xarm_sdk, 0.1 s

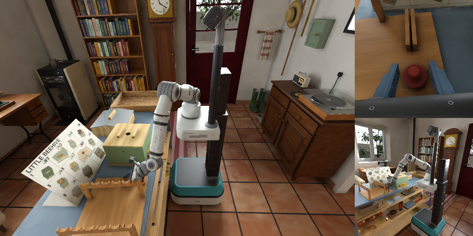R 447 545 864, 82 6 -58, 7 -100 0, 45. Base. Camera 105 1107 1647, 5 -83 -55, -100 -3 -4
arm.set_servo_cartesian([447.2, 545.4, 864.4, -179.5, -54.8, 3.5])
arm.set_gripper_position(345)
base.move(0.0, 0.0, 0.0)

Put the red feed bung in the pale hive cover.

arm.set_servo_cartesian([446.9, 544.8, 859.7, -179.9, -55.0, 4.3])
arm.set_gripper_position(36)
